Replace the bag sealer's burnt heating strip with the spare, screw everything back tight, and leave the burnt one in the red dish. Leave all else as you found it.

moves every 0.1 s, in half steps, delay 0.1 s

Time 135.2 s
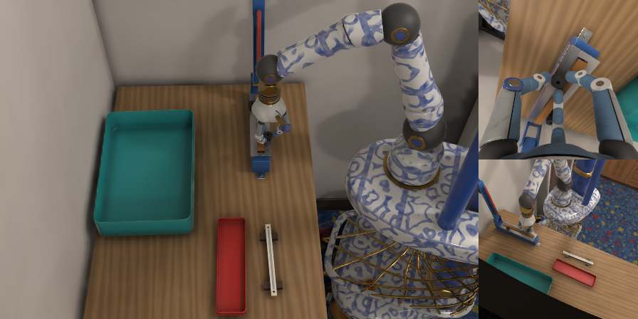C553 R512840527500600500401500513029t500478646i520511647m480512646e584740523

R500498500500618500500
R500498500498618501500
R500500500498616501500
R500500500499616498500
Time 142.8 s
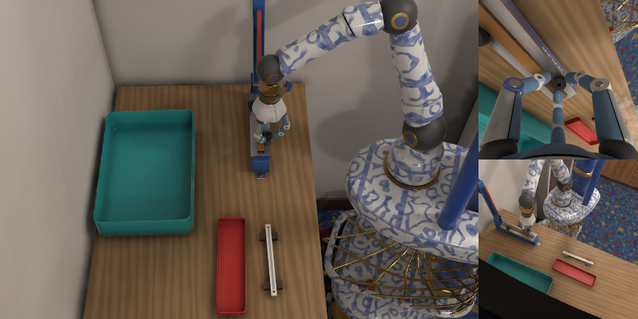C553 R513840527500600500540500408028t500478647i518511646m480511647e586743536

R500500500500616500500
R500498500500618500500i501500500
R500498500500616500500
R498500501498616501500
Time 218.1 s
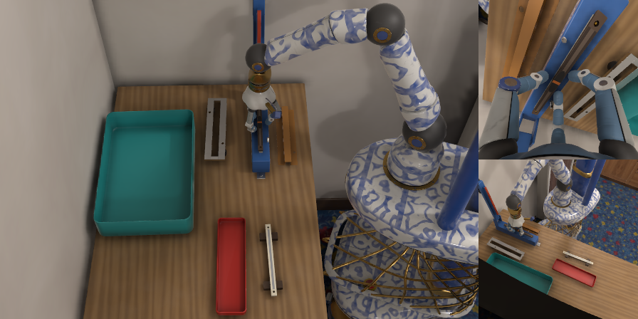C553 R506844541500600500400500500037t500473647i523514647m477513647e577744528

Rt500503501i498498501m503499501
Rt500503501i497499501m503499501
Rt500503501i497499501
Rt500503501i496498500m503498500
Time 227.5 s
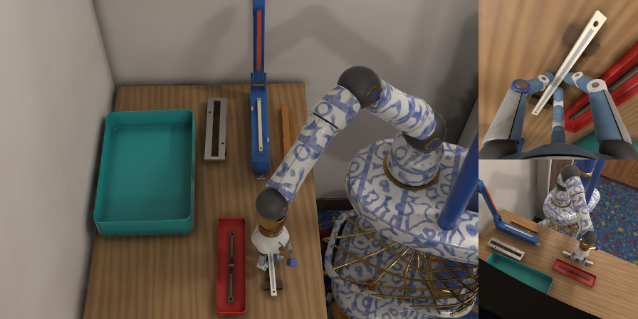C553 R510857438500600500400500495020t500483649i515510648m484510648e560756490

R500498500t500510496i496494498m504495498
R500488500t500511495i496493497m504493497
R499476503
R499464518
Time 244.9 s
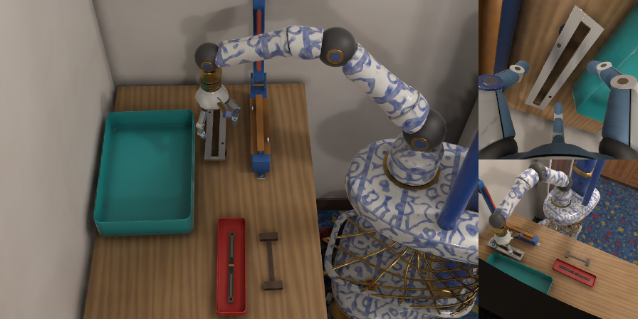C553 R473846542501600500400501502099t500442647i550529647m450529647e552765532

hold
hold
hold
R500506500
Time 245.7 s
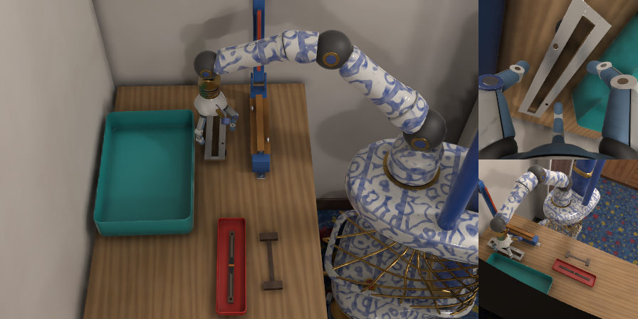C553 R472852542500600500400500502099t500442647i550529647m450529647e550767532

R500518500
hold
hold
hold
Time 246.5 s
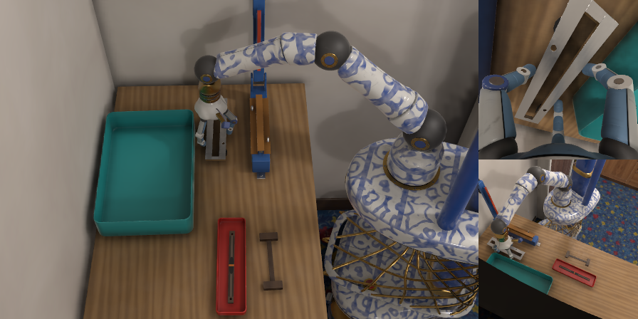C553 R472855542500600500400500502082t500452647i543525647m457525647e549768532

Rt500517498i488491498m512491498
Rt500520496i490490498m509491498
Rt500521496i493490499m505492499
Rt500520496i496490499m503491499
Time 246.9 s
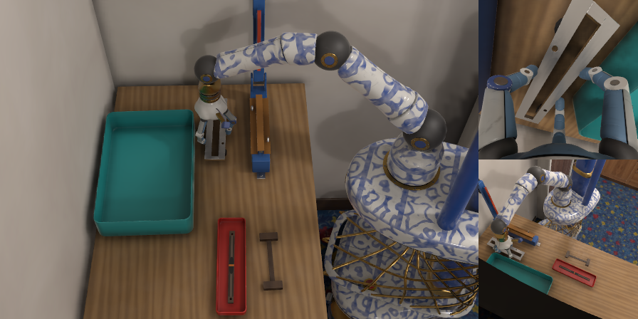C553 R472855542500600500400500502071t500456648i536525647m465525647e549768532

Ri497490499m502491499
Rm501490499
hold
hold
R500496500
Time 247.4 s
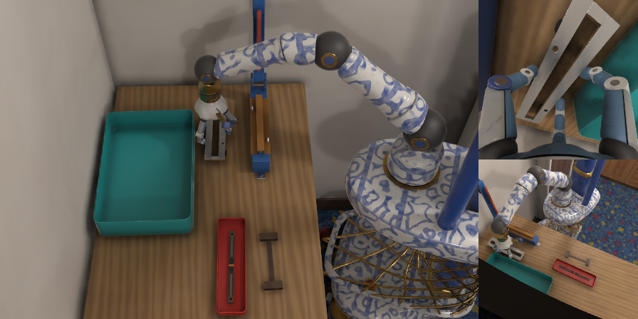C553 R472855542500600500400500502071t500457648i536525647m464525647e549768532

R500490500
R500484500
R502476499
R507462492
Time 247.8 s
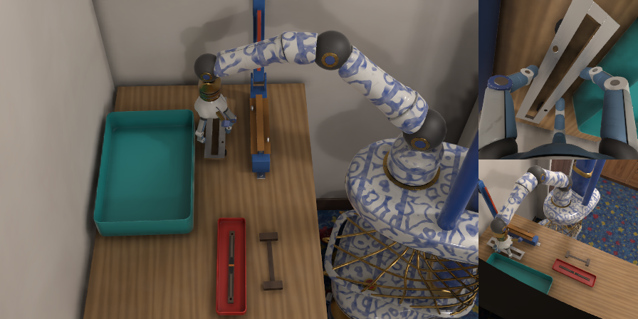C553 R472853542500600500400500502071t500457648i536525647m464525647e550768532

R519444485e525468497
R543434478
R566434476
R590446476500498500500
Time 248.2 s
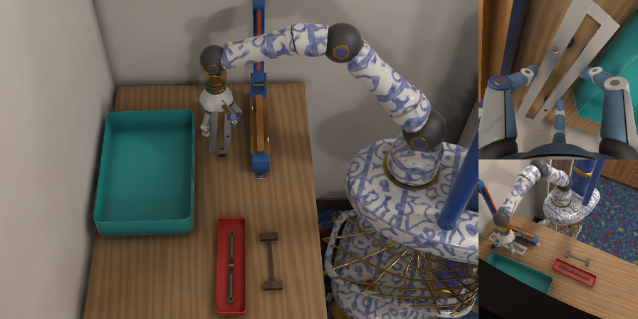C553 R477844540500600500400500502071t500457648i536525647m464525647e555761531

R603464484
R601484495499498498500
R589502501
R559520508501498497500
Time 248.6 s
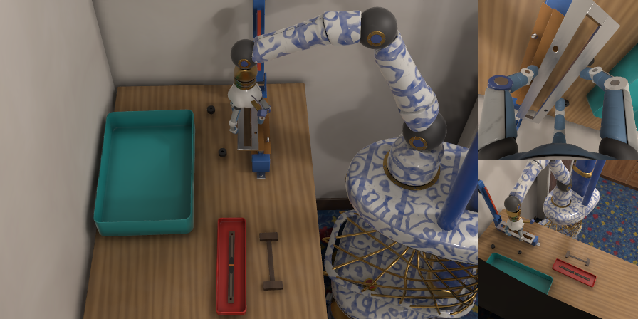C553 R498836536499600500400499500071t500457648i536525647m464525647e573746527

R534526513
R514518511
R504506505
hold
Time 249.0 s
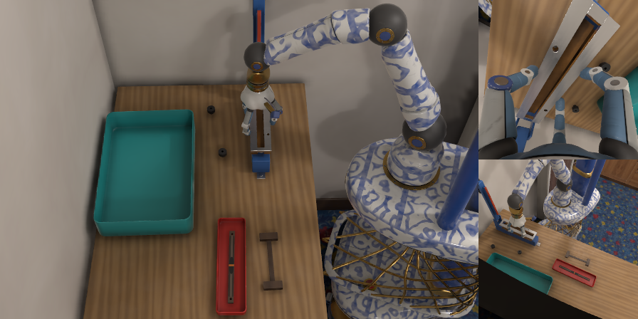C553 R505840538500600500400500500071t500457648i536525647m464525647e578743527

hold
hold
R502500499
R502504499
R500504500
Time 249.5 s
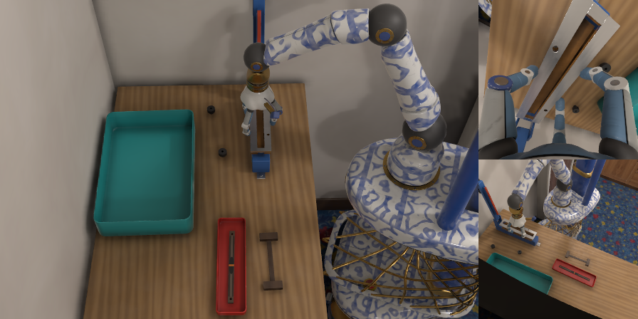C553 R505841538500600500400500500071t500457648i536525647m464525647e578743527

R500504500
hold
R500502500
R500502500
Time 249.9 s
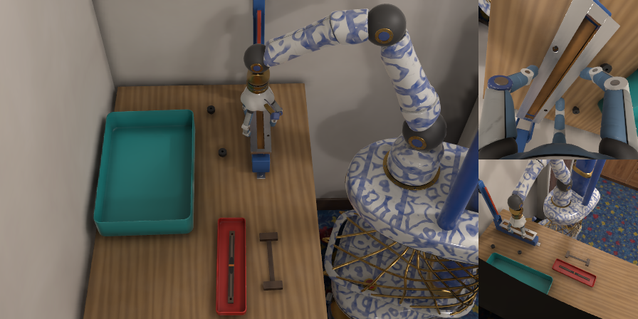C553 R505842538500600500400500500071t500457648i536525647m464525647e578744527

R500502500
hold
R502502499
R500506500
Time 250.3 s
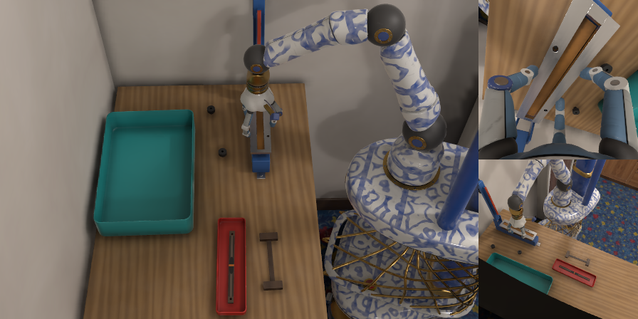C553 R505842538500600500400500500071t500457648i536525647m464525647e577744527

R500508500
R500510500
R500508500
R500508500
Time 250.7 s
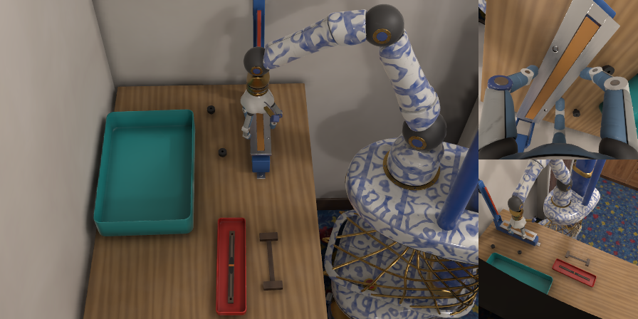C553 R505844538500600500400500500071t500457648i536525647m464525647e577744527

R500508500
hold
hold
hold
Rt500481499i513507500m487507500
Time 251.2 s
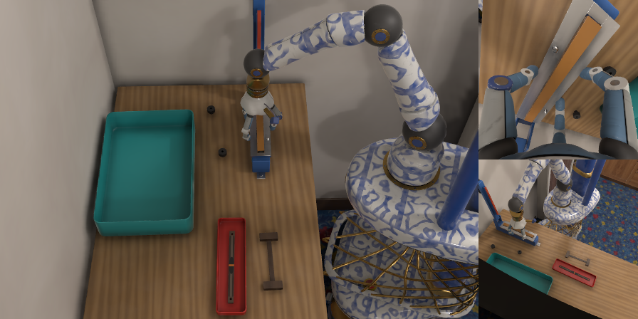C553 R505846538500600500400500500071t500457648i536525647m464525647e576745528

Rt500479499
Rt500480499i513508500m487508500
R501502502t500490498i509504499m492504499
Rt500502499i503499499m497499499
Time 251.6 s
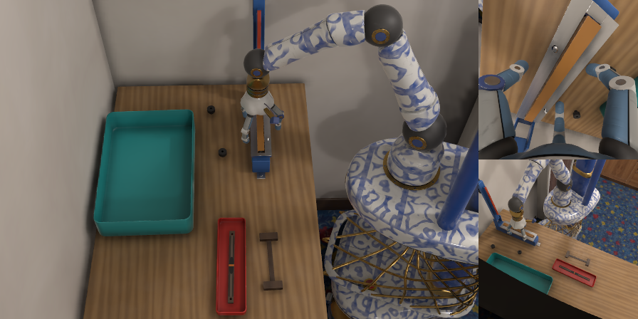C553 R505846538500600500400500500098t500440648i546530647m454530647e576744528

Rt500507500m500497500
Rt500507500i499497500m501497500
Rt500505500i499498500
hold
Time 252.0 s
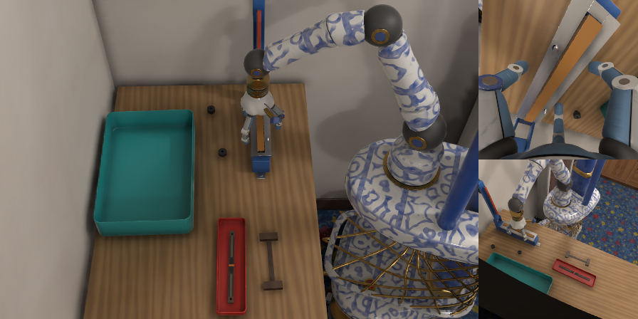C553 R505846538500600500400500500102t500441647i551530647m450530647e576745528

hold
hold
R500492500t500499500i498498500m502498500
R500484500t500505500i493496500m507495500
R500476500t500509500i490494500m510494500
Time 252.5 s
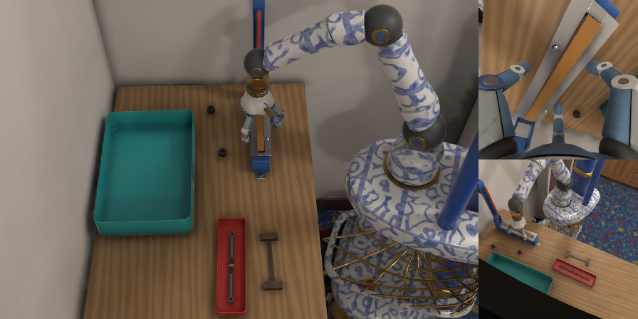C553 R505845538500600500400500500097t500444647i549528647m451529647e576744528

R498470501498496501500t500510500i490494500m510494500
R485466511498476501500t500507500i490494500m510494500
R468464526500452500500t500508500i490494500m510494500
R446476545502432499500t500511500i490494500m511494500
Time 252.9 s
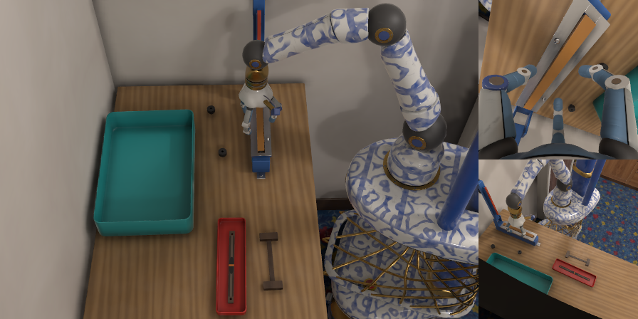C553 R503839540500600500401500488071t500454647i537521647m463521647e578744528

R427490557502420499500t500512500i489494500m511494500
R418504566500414500500t500512500i494497500m505497500
R420516565501414502500t500506500i495497500m505497500
R422526564501414502500i499499500m501499500
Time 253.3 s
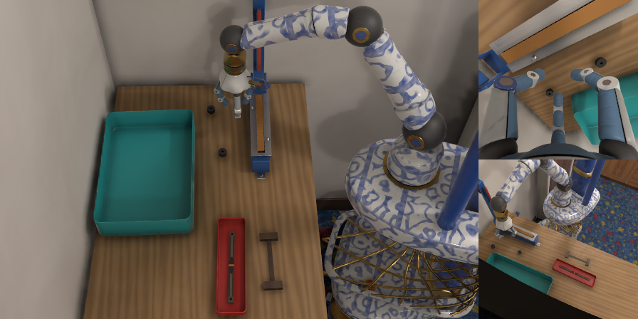C553 R488837552501600500423500436046t500469647i527516647m473516647e567753537

R425536561501412502500t500506498i492495497m508495497
R432546553501412502500t500503500i498499500m502499500
R448550541502414504500t500507498i492496497m508496497
R466548527502424504500t500499500i502501501m498501501
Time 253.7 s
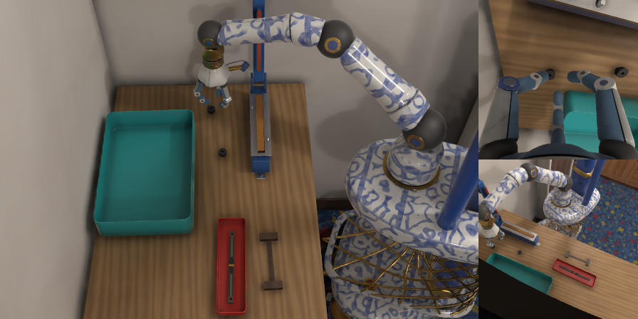C553 R475843562501600499468499405035t500473646i522513645m478512645e553771546

R482540515503438501500
R493524503503464501500t500497501
R497508499501486502500
R500500500
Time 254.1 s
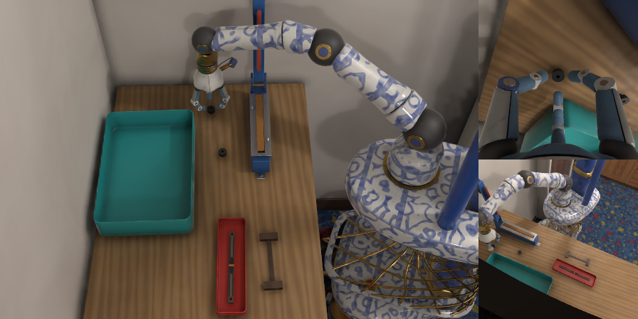C553 R470852566501600500511500401037t500473646i523513646m477513646e549780548

hold
Rt500502500i498499500m502499500
R501506502t500504499i494497498m506497498
R503512501t500501500i499499500m501500500
R503520501t500505499i494497498m506497498
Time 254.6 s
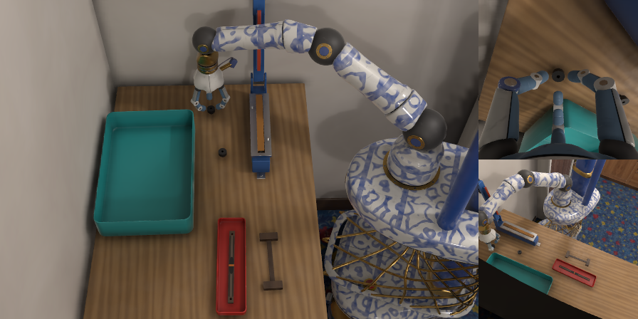C553 R470852566500600500513500401036t500473646i523513646m477513646e549780548

R503520501t500500501i502501501m498501501
R501518502
R500514500
R500508500t500499500
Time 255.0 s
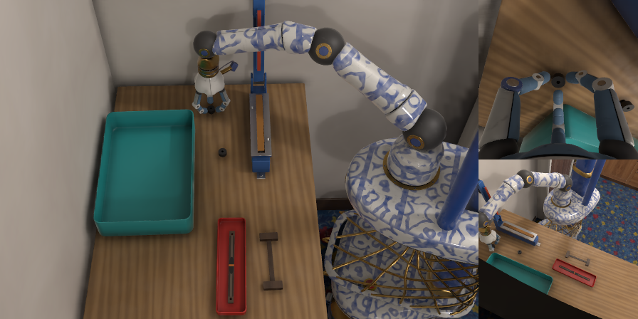C553 R471856567500600500513500401032t500476647i521512646m479512646e549780549

hold
hold
hold
Rt500505500i496498500m504498500
R500500500500502500500
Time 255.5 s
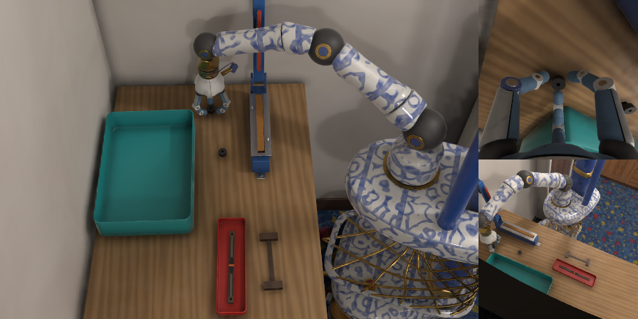C553 R471857567500600500513500401034t500475647i522513646m478513646e549781549

Rt500505500i496498500m504498500
R500500500500500500500t500505500i496498500m504498500
Rt500505500i496498500m504498500
R500498500t500505500i496498500m504498500
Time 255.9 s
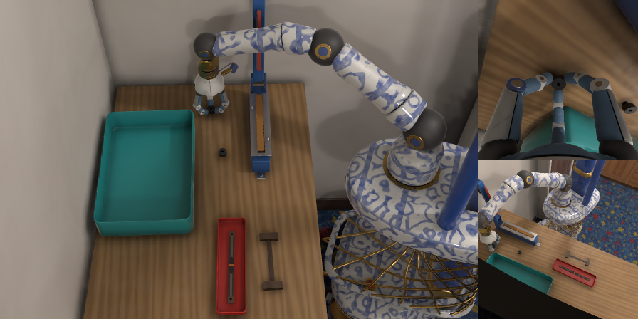C553 R471857567500600500512500401022t500482647i517510646m483510647e549781549

R500494500t500502499i498499499m502498499
R500490500t500505497i493496496m507495496
R502484499t500509495i488493493m512492493
R502476499t500511495i487492493m514492493
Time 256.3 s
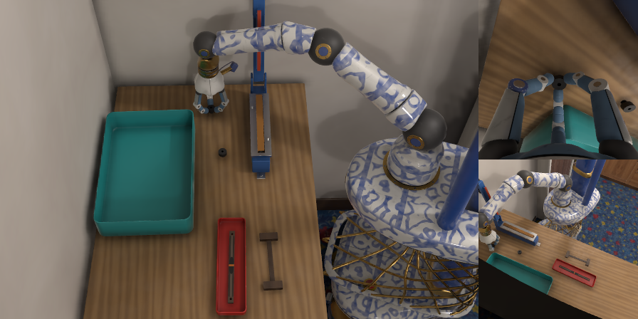C553 R471856567500600500512500401019t500483646i516509646m484509646e549780549

R500460500t500510495m513493493
R502446495
R515440475
R532440455
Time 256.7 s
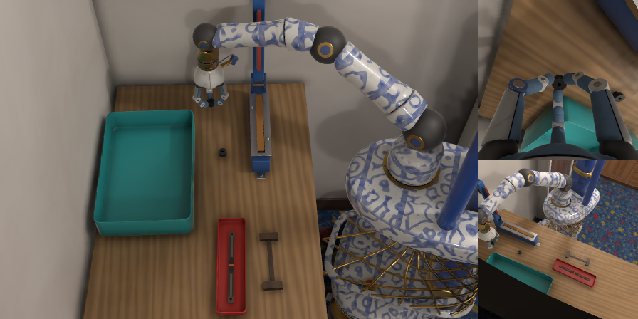C553 R471847566500600500512500401018t500484646i515509646m485509646e550778548

R555444446e558422491
R572452450
R587462460
R594474470
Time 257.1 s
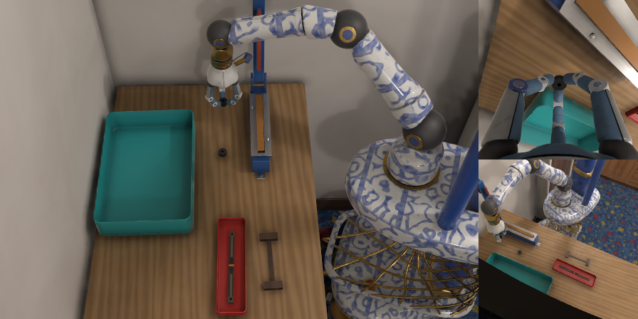C553 R483836555499600500512500401018t500484646i515509646m485509646e561763546

R590490490
R577506504
R550518517
R525522521
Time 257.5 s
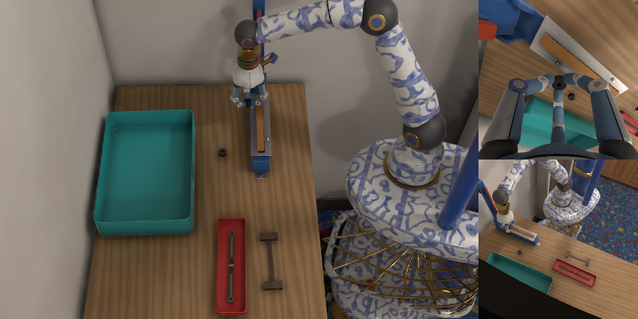C553 R499835553499600500512500401018t500484646i515509646m485509646e577750543

R507516516
hold
hold
hold
hold
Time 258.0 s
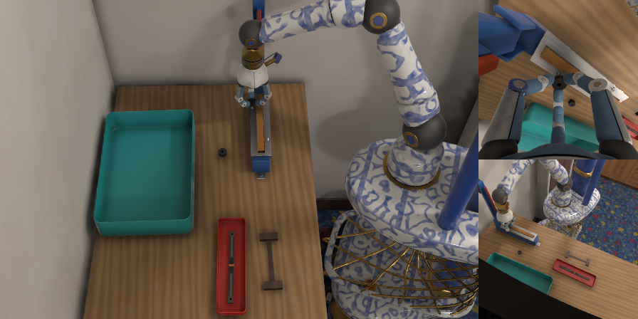C553 R502838556500600500512500401018t500484646i515509646m485509646e578749544

R499502503
R499504503
R499506503m513494494
R500506500
R500506500
